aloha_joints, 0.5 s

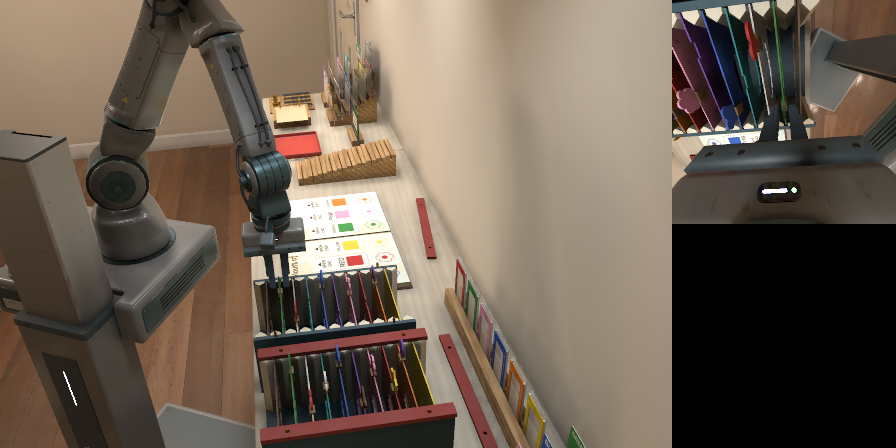R joints 54 24 -47 135 34 33 25, 29 -344 154, 1 0 -100, -44 90 0, 14. Torso joints 589. Base. Camera -811 -805 847, 79 32 -52, 34 -94 -5
[0.938, 0.424, -0.826, 2.355, 0.598, 0.578, 0.444, 0.13, 0.589, 0.000, 0.000, 0.000]

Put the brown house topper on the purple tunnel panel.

[0.584, 0.225, -1.062, 2.302, 0.298, 0.752, 0.825, 0.16, 0.589, 0.000, 0.000, 0.000]
